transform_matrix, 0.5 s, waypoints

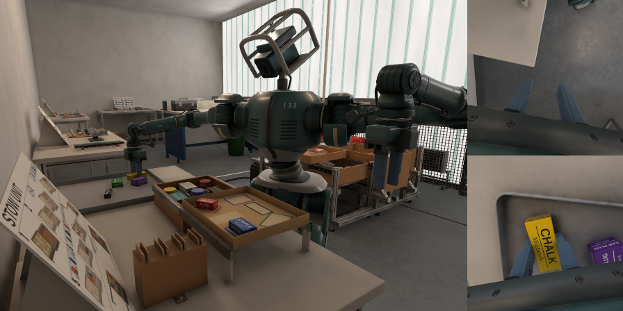R 166 -645 801, -1 -1 -100, 16 99 -1, 33. L 401 372 984, 0 0 -100, -88 48 0, 40. Base. Camera 1072 376 1169, -85 -48 -21, -49 87 -1
right matrix: -0.987 0.163 -0.009 0.166 0.163 0.987 -0.006 -0.645 0.008 -0.007 -1.000 0.801; gripper: 0.033
left matrix: -0.480 -0.878 0.000 0.401 -0.878 0.480 -0.004 0.372 0.004 -0.002 -1.000 0.984; gripper: 0.040
base: 0.000 0.000 0.000

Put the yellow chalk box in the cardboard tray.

right matrix: -0.984 0.176 -0.009 0.178 0.176 0.984 -0.004 -0.622 0.008 -0.006 -1.000 0.856; gripper: 0.027
left matrix: -0.479 -0.878 0.000 0.401 -0.878 0.479 -0.004 0.372 0.003 -0.002 -1.000 0.983
